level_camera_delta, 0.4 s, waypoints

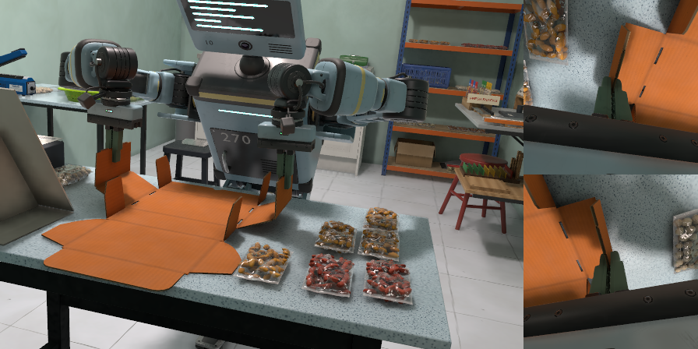R -314 287 1130, -3 100 1, -96 -3 27, 2. L 70 287 1021, 4 100 -1, -96 5 27, 2. Base. Camera 382, 2 26 97, 100 -8 0

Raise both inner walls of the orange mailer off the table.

R551463486500499502499 L449463515499501499498 B500500500
